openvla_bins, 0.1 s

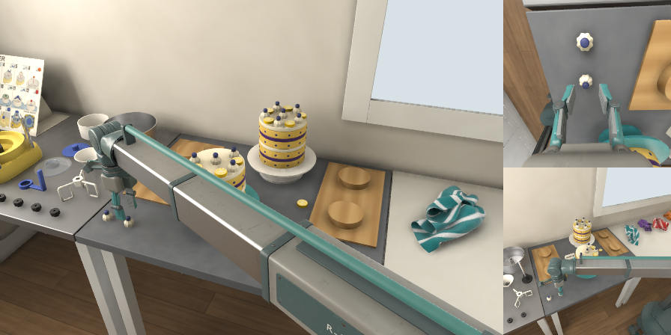R -350 116 1070, 1 83 56, 33 -53 78, 41. Base. Camera 1523, -1 -83 -56

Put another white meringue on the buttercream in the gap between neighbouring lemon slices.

128 132 130 128 128 128 108 128 128 128
